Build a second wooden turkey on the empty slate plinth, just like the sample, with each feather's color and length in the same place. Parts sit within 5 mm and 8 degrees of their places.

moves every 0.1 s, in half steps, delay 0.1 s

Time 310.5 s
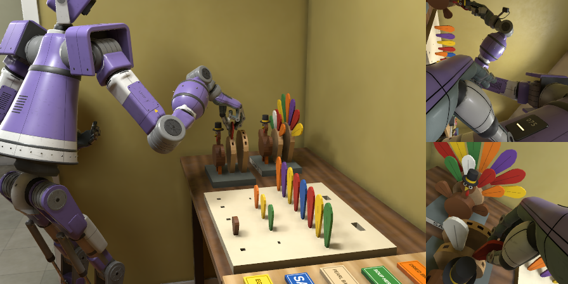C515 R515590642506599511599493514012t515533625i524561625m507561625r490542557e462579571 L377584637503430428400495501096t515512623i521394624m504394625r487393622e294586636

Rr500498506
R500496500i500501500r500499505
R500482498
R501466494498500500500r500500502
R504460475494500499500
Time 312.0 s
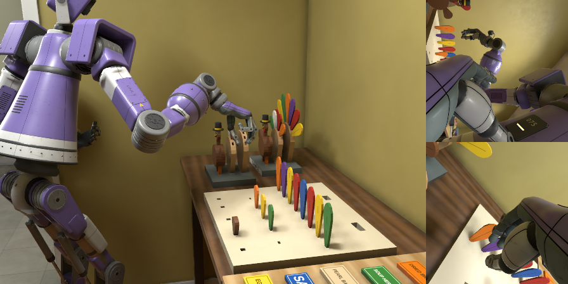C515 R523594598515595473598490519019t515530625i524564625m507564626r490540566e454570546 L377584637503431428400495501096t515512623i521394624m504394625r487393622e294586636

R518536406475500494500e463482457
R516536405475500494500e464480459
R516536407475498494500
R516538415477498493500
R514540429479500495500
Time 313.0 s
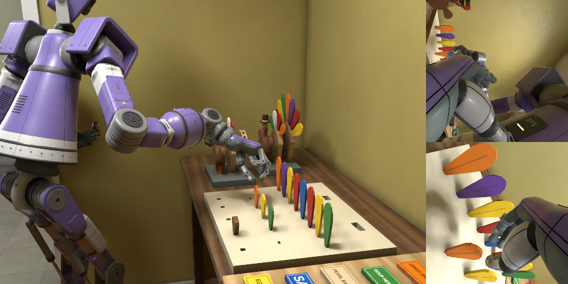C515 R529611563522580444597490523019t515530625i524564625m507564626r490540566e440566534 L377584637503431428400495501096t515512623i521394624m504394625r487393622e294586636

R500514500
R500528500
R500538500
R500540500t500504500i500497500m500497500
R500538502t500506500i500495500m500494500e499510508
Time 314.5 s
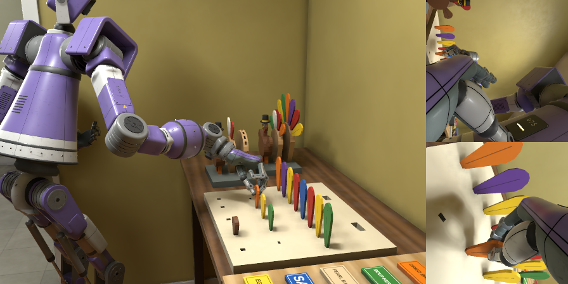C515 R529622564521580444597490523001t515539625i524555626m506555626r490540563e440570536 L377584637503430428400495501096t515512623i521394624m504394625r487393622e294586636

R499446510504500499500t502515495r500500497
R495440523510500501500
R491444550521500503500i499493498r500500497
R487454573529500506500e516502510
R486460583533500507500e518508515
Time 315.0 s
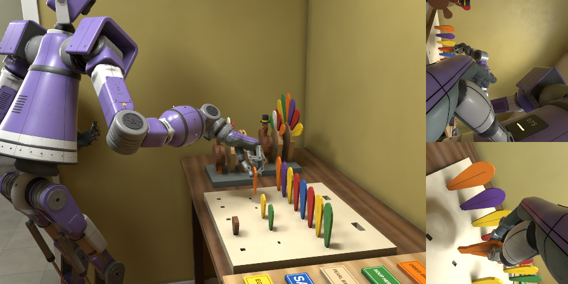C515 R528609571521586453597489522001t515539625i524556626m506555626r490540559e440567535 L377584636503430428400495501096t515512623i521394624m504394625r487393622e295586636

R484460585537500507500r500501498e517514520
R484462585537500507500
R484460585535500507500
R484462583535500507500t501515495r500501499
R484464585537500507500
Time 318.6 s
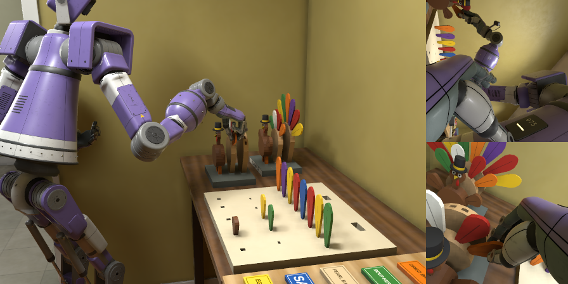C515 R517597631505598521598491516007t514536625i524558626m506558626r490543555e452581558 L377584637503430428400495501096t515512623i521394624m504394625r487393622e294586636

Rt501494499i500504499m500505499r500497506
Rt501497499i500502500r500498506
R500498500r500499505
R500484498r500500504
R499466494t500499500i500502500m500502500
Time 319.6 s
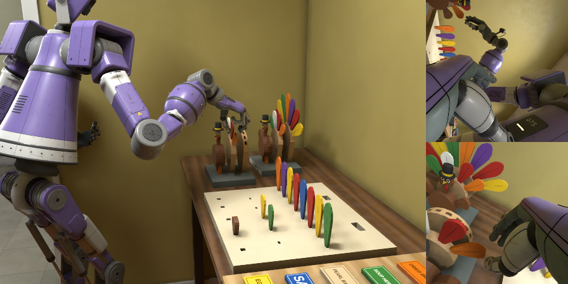C515 R516589621506598520598491516025t515527624i524567626m506567625r490540566e450578552 L377584637503430428400495501096t515512623i521394624m504394625r487393622e294586636

R496526391494502499500
R496528391494502499500
R494526394494500499500
R494526392494500499500
R494526394494502499500
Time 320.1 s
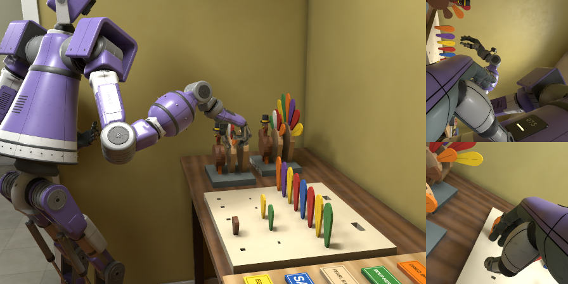C515 R515595592507599515598491516025t515526624i524567626m506567625r490540566e431576539 L377584637503431428400495501096t515512623i521394624m504394625r487393622e294586636

R496526393494502501500
R496526393494500501500
R496526393494500499500
R494526394494502499500
R495524396494502499500
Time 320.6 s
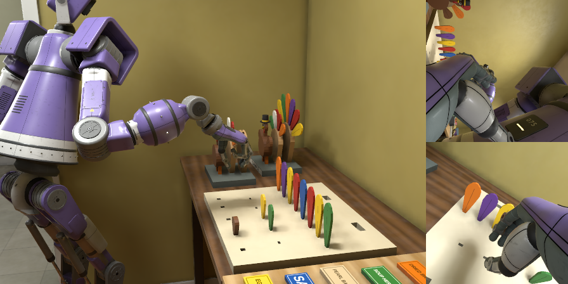C515 R514602563507599510598492516025t515526624i524567626m506567625r490540566e417570531 L377584637503431428400495501096t515512623i521394624m504394625r487393622e294586636

R494526394494500499500
R494526394494500499500
R495526396494502499500
R495528402494502499500
R497530410
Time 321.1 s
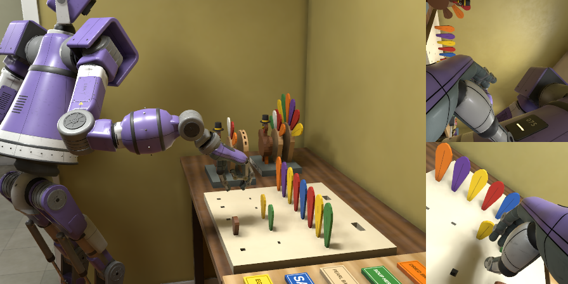C515 R512609535508600504598491516025t515526624i524567626m506567625r490540566e411564527 L377584637503431428400495501096t515512623i521394624m504394625r487393622e294586636

R498534436496500501500
R499536464
R498526488
hold
R500502500
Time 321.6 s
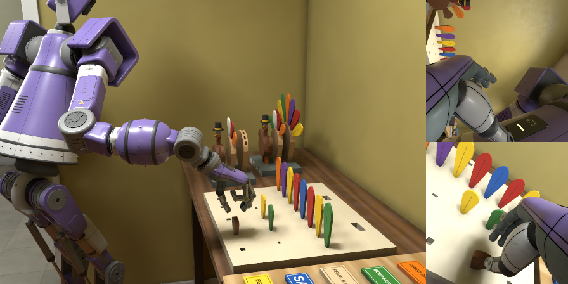C515 R511617520508600502598492516025t515526624i524567626m506567625r490540566e412564527 L377584637503431428400495501096t515512623i521394624m504394625r487393622e294586636

hold
hold
R500508502
R500520502
R500530500
R500534498498500500500t500502500i500497500m500499500
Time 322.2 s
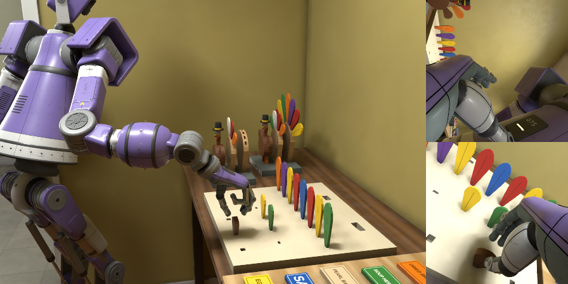C515 R511620520508600502598492516025t515526624i524567626m506567625r490540566e412565527 L377584637503430428400495501096t515512623i521394624m504394625r487393622e294586636

R500532500t500505500i500494500m500495500
R500528500i500494500
R500516500t500504500i500494500m500495500
Rt500504500i500494500m500495500
R500502500t500504500i500494499m500495500
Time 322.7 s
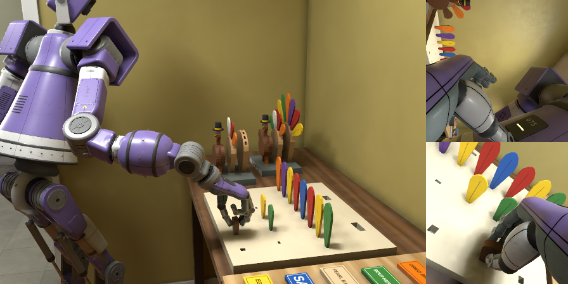C515 R511627520508600501598492516014t515532624i524560626m506561625r490540566e413568529 L377584637503431428400495501096t515512623i521394624m504394625r487393622e294586636

Rt500504500i499493499m500495500
Rt500499500i499498500m500498500
Rt500506498i499497499m500498499
R500500500t501513495i498494497m499496497r500500498
R500486500t502519493i498492496m499494496r500500497
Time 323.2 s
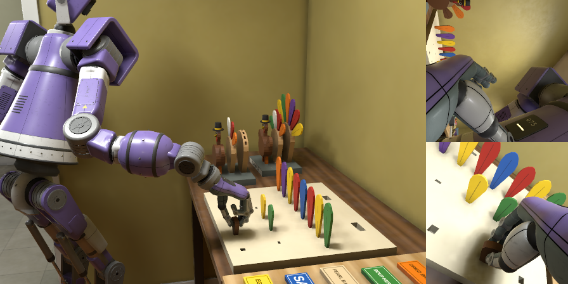C515 R511627520508600501598492516009t515533624i524556626m507557625r490540566e413568529 L377584637503430428400495501096t515512623i521394624m504394625r487393622e294586636

R500466502t502517495m499493497
R500452512498500498500t502516495i499491497r500500497
R498448529493500497500r500500497
R493466560484500498500
R490488593477500497500r500500497e475530524
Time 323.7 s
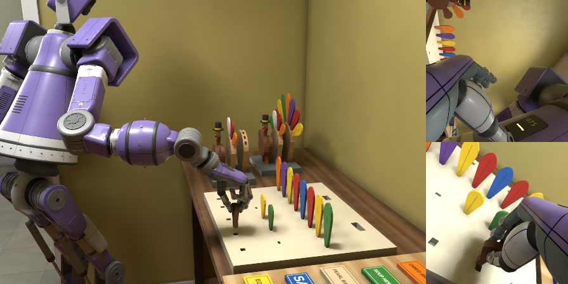C515 R511617524509600497598492516007t515535624i524556626m506558625r490540561e411565528 L377584636503431428400495501096t515512623i521394624m504394625r487393622e294586636

R486498611473500496500e478552542
R483500614475500496500
R478500612477500495500r500501498
R476500609477500495500e495544547
R472500609479498497500e503532536
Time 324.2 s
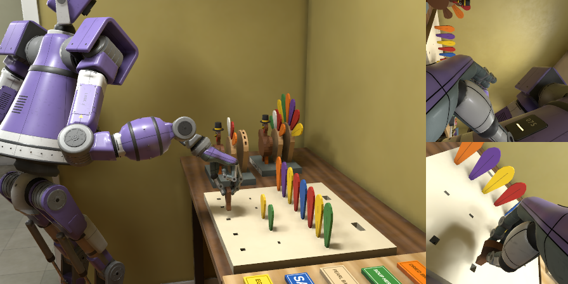C515 R507616552512596475598492517007t515535624i525556626m506558625r490541557e406576537 L377584637503430428400495501096t515512623i521394624m504394625r487393622e294586636

R471498605481498497500r500501499e512524527
R467500604484500498500e520522523
R465498606486500498500e522530537
R463498607486500498500r500502499e518538554
R461498605486500498500e524536553
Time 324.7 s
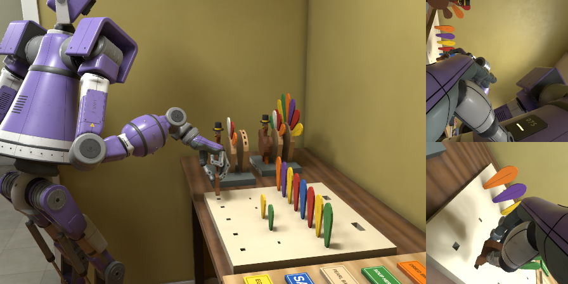C515 R498616580515591460598492519007t515535624i525556626m506558625r490542556e409584547 L377584636503431428400495501096t515512623i521394624m504394625r487393622e294586636

R457498604488500498500e533528548
R456498602490500499500e529530558
R455496604492500499500e521534574
R455498602492498499500e523530575
R457498604490498499500e525528583
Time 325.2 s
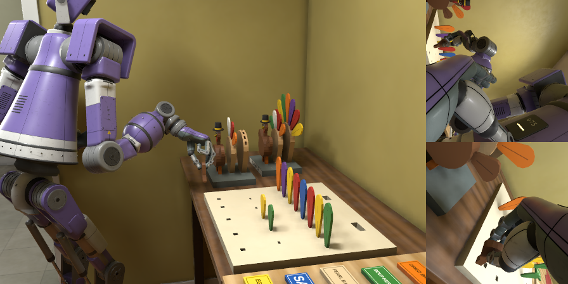C515 R487615607517586451598492520007t515535624i525556626m506558625r490544555e415593562 L377584636503430428400495501096t515512623i521394624m504394625r487393622e295586636

R462496601490500499500e520522594
R469494606488500500500
R474492611486500498500
R486490611484500498500
R496486610482498499500
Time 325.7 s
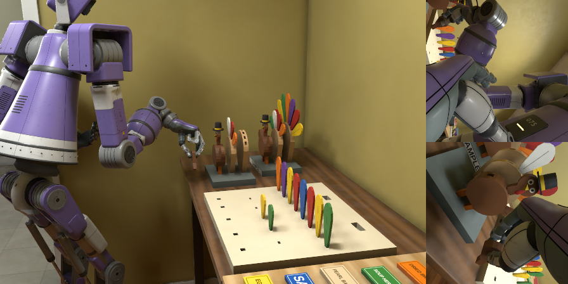C515 R479613635518579441598493521007t515535624i525556626m506558625r490544555e421598588 L377584637503430428400495501096t515512623i521394624m504394625r487393622e294586636

R510484606477498497500
R524482608475500496500
R541480601473500496500e549458612
R554478591471498496500e559446600
R566478577469498495500i497490496m500492496e560438592
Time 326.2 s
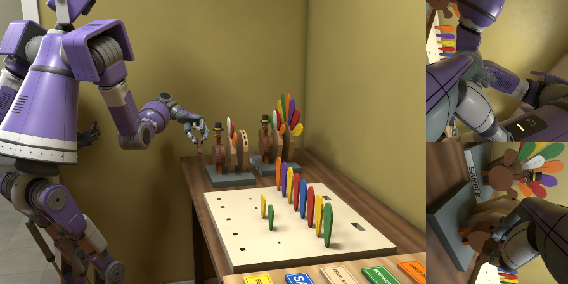C515 R485607662521563425597495523007t515535624i525556626m506558625r490544555e430592620 L377584637503430428400495501096t515512623i521394624m504394625r487393622e294586636

R572480564471498496500e557432583
R554500534482498499500e536454549
R532518509492498499500e517480518
R513524494
R505512495500500500500
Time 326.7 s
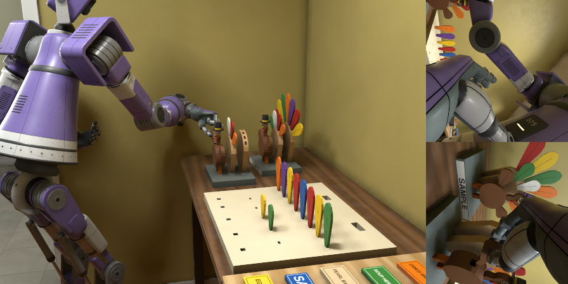C515 R498606673523547415597497524007t515535624i524556625m506557625r490544555e441579637 L377584637503430428400495501096t515512623i521394624m504394625r487393622e294586636

hold
hold
R499504496502502498500
R501506492501504496500
R501506492501504494500
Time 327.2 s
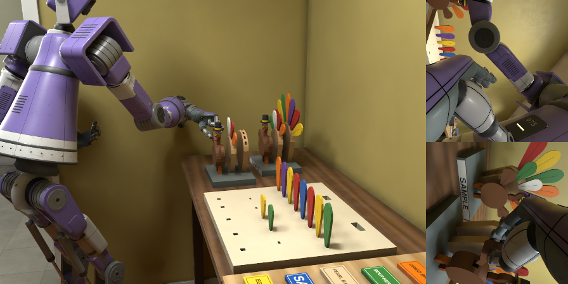C515 R498607672523547415597495523007t515535624i524556625m506557625r490544555e441579637 L377584637503430428400495501096t515512623i521394624m504394625r487393622e294586636

R501506492
R502506490500502498500
R502506488
hold
R500502498
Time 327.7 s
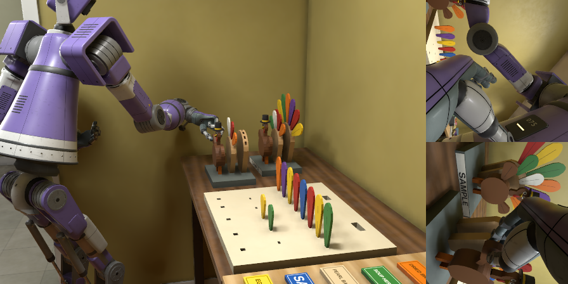C515 R499609669522547414597493521007t515535624i524556625m506557625r490544555e441580635 L377584637503431428400495501096t515512623i521394624m504394625r487393622e294586636

hold
R500500500
R500500498
R501504492
R504508485
R503510481
R504510483t501512497i499493498m500495498
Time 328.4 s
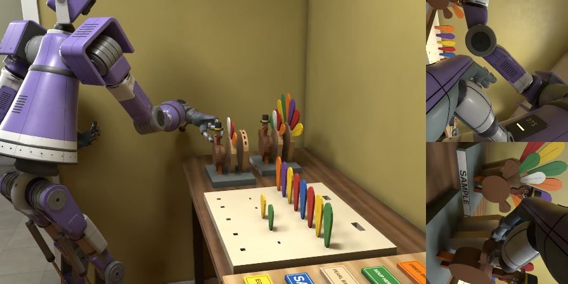C515 R499609668522547414597493521007t515535624i524556625m506557625r490544555e441581633 L377584637503430428400495501096t515512623i521394624m504394625r487393622e294586636

R502506490t500504499i500498499m500498499
Rt500499500i500501500m500501500
Ri500501500
Rt500499500i500502500m500502500
Rt500498500i500502500m500503500
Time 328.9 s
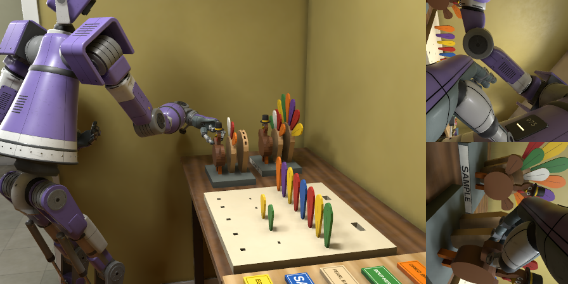C515 R499611665522547414597493521010t515533624i524557626m506558625r490544555e441583631 L377584637503430428400495501096t515512623i521394624m504394625r487393622e294586636

Rt500494500i499507500m500506500r500499502
Rt500494500i500508500m500507500r500498506
Rt500496500r500497506
Rr500498507
Rr500499505
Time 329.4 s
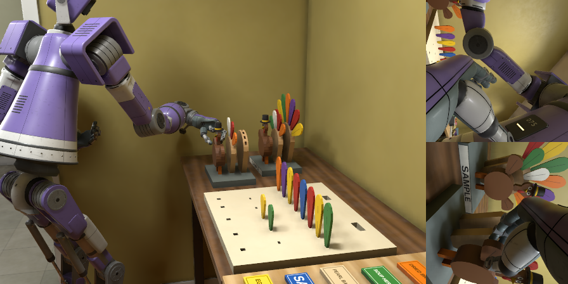C515 R499611665522547414597493521024t515527624i524566626m506566625r490541560e441583631 L377584637503430428400495501096t515512623i521394624m504394625r487393622e294586636

hold
R497488509r500500502
R495470519t500501500i500498500
R502444528506498501500t501502500
R515422532514498502500t501507499i499496499m500498500r500500499
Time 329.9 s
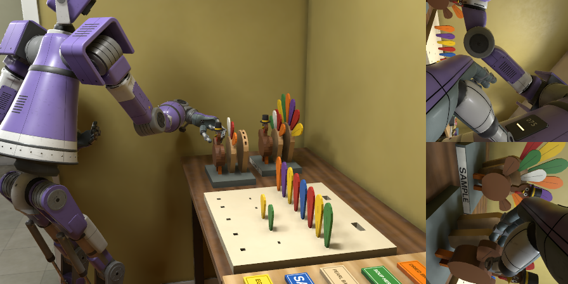C515 R499608667522547414597493521025t515526624i524566626m506567625r490540566e441582632 L377584637503431428400495501096t515512623i521394624m504394625r487393622e294586636

R531402520523498505500t500503500i500499500r500500501
R542398500531498507500t500504499i500497499r499500500
R552406470533496507500t501509498i500495499m500496499r500500498
R554420441531496505500t500499500i500501500m500499500r500499500
R550440418527498504500r500500501
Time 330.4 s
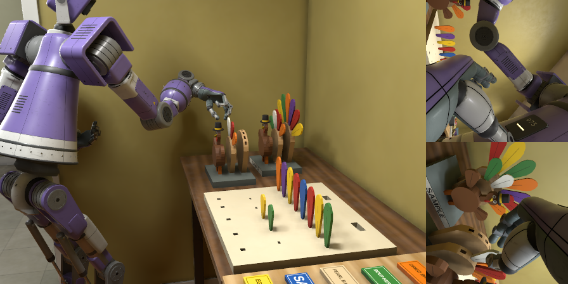C515 R507585669522566428597492522014t515533623i524561625m506564625r490540565e449578633 L377584637503430428400495501096t515512623i521394624m504394625r487393622e294586636

R544456402523498503500m500501501
R537472395517498504500e515524437
R534482392512500502500e500526445
R530492390508500501500e485528456
R528500387508500501500e481526454
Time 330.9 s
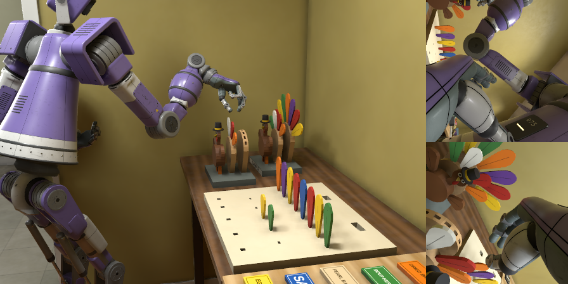C515 R519575644520579443597491522019t515530624i524564625m506564625r490540566e454583617 L377584636503431428400495501096t515512623i521394624m504394625r487393622e294586636

R526504387506500501500e478524461
R524506387504502501500e485520456
R522512390504502501500
R522512390504500499500
R522514388504500499500
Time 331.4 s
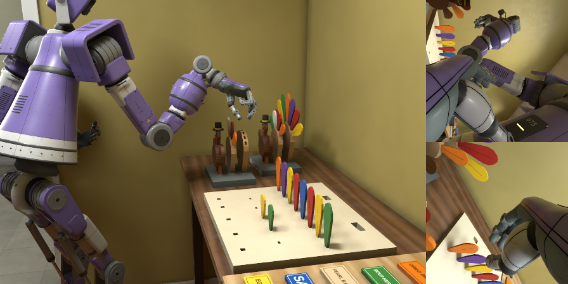C515 R525576615519583448597491522019t515530624i524564625m506564625r490540566e450589605 L377584637503431428400495501096t515512623i521394624m504394625r487393622e294586636

R520516388506500501500
R520518388506500501500
R518520390508500501500
R517524386508500501500
R518526390508500501500
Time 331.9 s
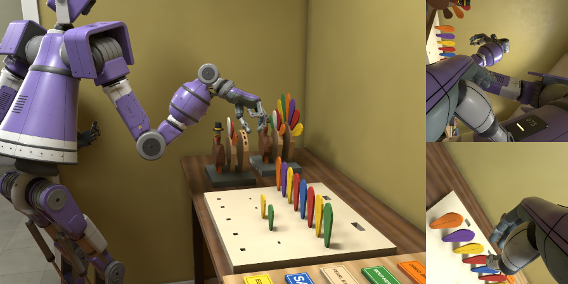C515 R530580585519586453597490521019t515530624i524564625m506564625r490540566e447592589 L377584637503431428400495501096t515512623i521394624m504394625r487393622e294586636

R516530388510500501500e487498437
R514534391512500500500
R512538391512500502500
R510542393514500502500
R509546396516500502500
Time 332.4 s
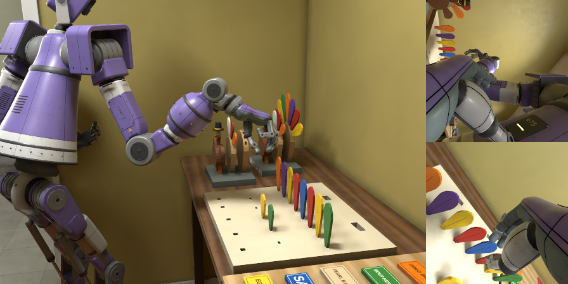C515 R534589556518591462597489521019t515530624i524564625m506564625r490540566e445591574 L377584636503431428400495501096t515512623i521394624m504394625r487393622e294586636

R507552398518502501500
R504558402518502501500
R501564411518500501500
R500560435514500502500
R500552470
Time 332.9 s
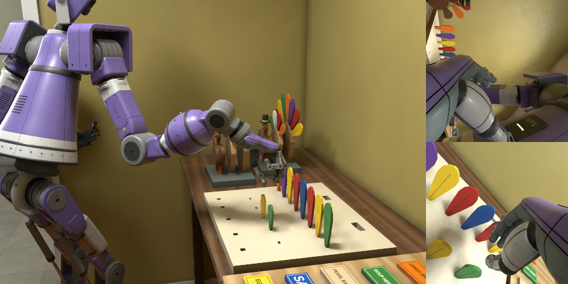C515 R536604530516596478598488518019t515530624i524564625m506564625r490540566e444587563 L377584637503431428400495501096t515512623i521394624m504394625r487393622e294586636

R499534492
R498516500500500500500
hold
hold
R500500500
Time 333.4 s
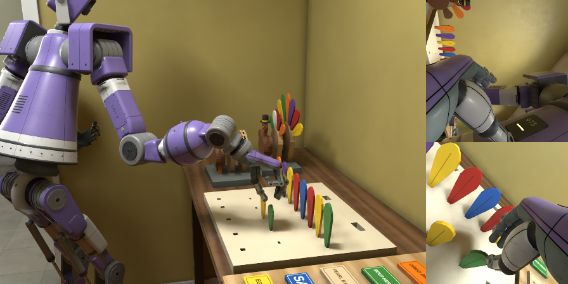C515 R535611526516597482598488518019t515530624i524564625m506564625r490540566e443587562 L377584637503431428400495501096t515512623i521394624m504394625r487393622e294586636

R500512500
R502526500e499504510
R502536500e500506512
R500540500t500502500i500498500m500497500e497506509
R500538500t500504500i500496500m500495500e495504505
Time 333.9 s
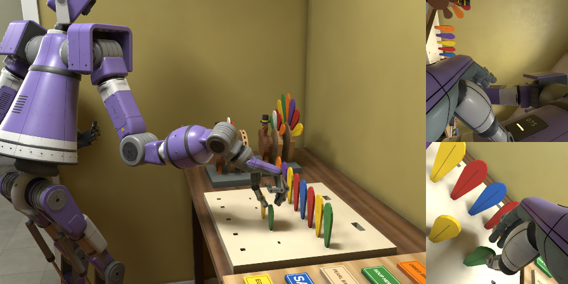C515 R536617526516597482598488518019t515530624i524564625m506564625r490540566e443588564 L377584637503430428400495501096t515512623i521394624m504394625r487393622e294586636

R500530500i500496500m500495500e497502505
R500516500t500503500i500495500m500494500
Rt500503500i500495500m500494500
Rt500503500i500495500m500494499
Rt500503500i500495500m500494499
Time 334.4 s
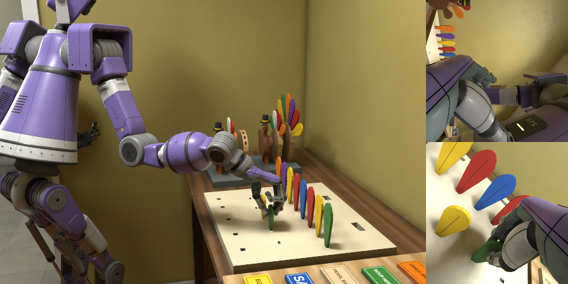C515 R536622526516597482598488518006t515535624i524557625m506555626r490540566e443588565 L377584637503430428400495501096t515512623i521394624m504394625r487393622e294586636

Rt500499500i500495500m500499500
Rt500501500i500499500m500499500
R500498500t500507498i499499499m499497498r500500499
R500482500t501512496i499498498m499495497r500500497
R500462500t501514496i499495498m499494497
